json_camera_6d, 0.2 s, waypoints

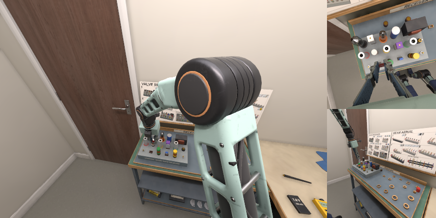R -63 197 686, 5 68 73, 98 10 -16, 18. Base. Camera 713, 0 -84 -55
{"arm": {"position": [-0.063, 0.197, 0.686], "rotation": [0.179, -0.724, 0.666, 0.983, 0.097, -0.158], "gripper": 0.018}, "base": [0.000, 0.000, 0.000]}

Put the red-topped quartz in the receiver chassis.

{"arm": {"position": [-0.084, 0.223, 0.700], "rotation": [0.180, -0.724, 0.666, 0.983, 0.102, -0.155], "gripper": 0.009}, "base": [0.000, 0.000, 0.000]}
